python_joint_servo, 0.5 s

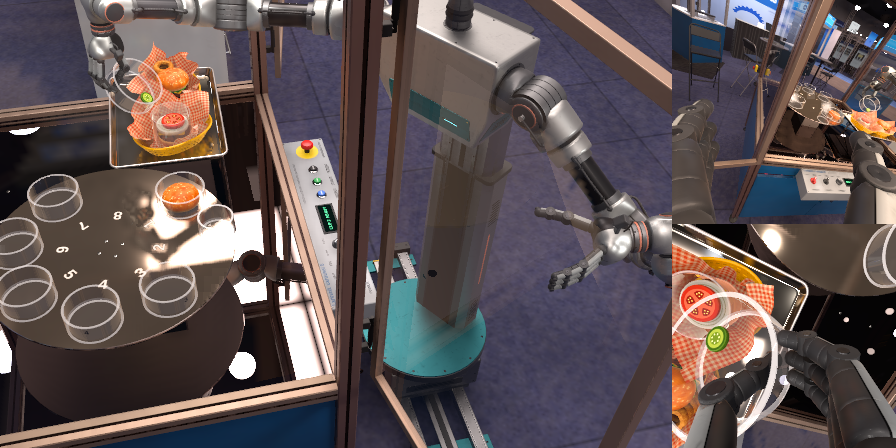R joints 81 58 -55 52 76 -103 -5, 608 -698 1194, 11 10 -99, 99 -9 10, 2, tips 0 -11 144, 23 2 144, 0 8 146, -23 8 146. L joints -9 49 55 99 -60 84 -124, 416 527 1335, 71 -69 -14, -64 -72 28, 126, tips 0 76 145, 23 -74 147, 0 -74 147, -23 -74 147. Torso joints 837. Base. Camera 1457 949 2404, -52 -49 -70, -70 71 2
right.servo_j([1.419, 1.021, -0.963, 0.907, 1.320, -1.798, -0.081])
right.gripper.move(0.002)
right.move_thumb(0.000, -0.011, 0.144)
right.move_index(0.023, 0.002, 0.144)
right.move_middle(0.000, 0.008, 0.146)
right.move_ring(-0.023, 0.008, 0.146)
left.servo_j([-0.154, 0.858, 0.964, 1.726, -1.055, 1.467, -2.157])
left.gripper.move(0.126)
left.move_thumb(0.000, 0.076, 0.145)
left.move_index(0.023, -0.074, 0.147)
left.move_middle(0.000, -0.074, 0.147)
left.move_ring(-0.023, -0.074, 0.147)
torso.move(0.837)
base.move(0.000, 0.000, 0.000)

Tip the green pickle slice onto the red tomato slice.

right.servo_j([1.418, 1.034, -0.974, 0.932, 1.310, -1.813, -0.128])
right.gripper.move(0.000)
right.move_thumb(0.000, 0.010, 0.133)
right.move_index(0.023, -0.005, 0.140)
right.move_middle(0.000, -0.005, 0.140)
right.move_ring(-0.023, -0.004, 0.140)
left.servo_j([-0.154, 0.858, 0.966, 1.725, -1.054, 1.468, -2.157])
